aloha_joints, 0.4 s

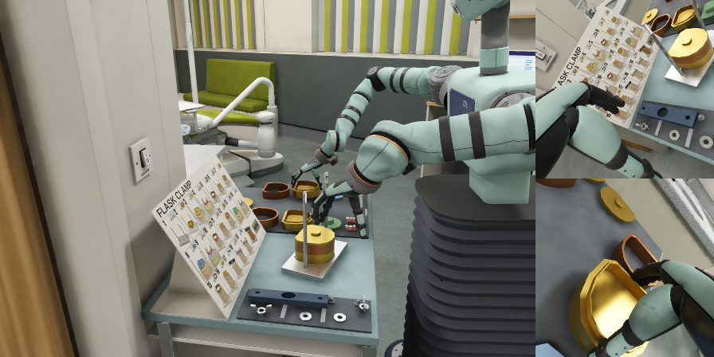R joints 73 75 -105 103 37 -42 107, 500 -347 802, 0 0 -100, 99 -11 0, 81, tips 13 -8 104, 17 96 100, 3 96 102. L joints 34 107 -37 108 136 -50 -20, 439 398 1019, 0 0 -100, -77 64 0, 81, tips 13 10 103, 18 -89 104, 3 -90 105. Torso joints 258. Base. Camera 500 1138 1396, 10 -93 -35, -100 -9 -4
[0.598, 1.865, -0.645, 1.891, 2.378, -0.870, -0.344, 1.00, 0.013, 0.010, 0.103, 0.018, -0.089, 0.104, 0.003, -0.090, 0.105, 1.278, 1.303, -1.833, 1.806, 0.643, -0.740, 1.871, 1.00, 0.013, -0.008, 0.104, 0.017, 0.096, 0.100, 0.003, 0.096, 0.102, 0.258, 0.000, 0.000, 0.000]

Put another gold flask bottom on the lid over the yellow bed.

[0.599, 1.867, -0.644, 1.890, 2.382, -0.872, -0.345, 1.00, 0.013, 0.010, 0.103, 0.018, -0.089, 0.104, 0.003, -0.090, 0.105, 1.429, 1.256, -1.832, 1.923, 0.849, -0.963, 1.943, 0.95, 0.014, 0.026, 0.106, 0.017, 0.074, 0.105, 0.004, 0.082, 0.104, 0.257, 0.000, 0.000, 0.000]
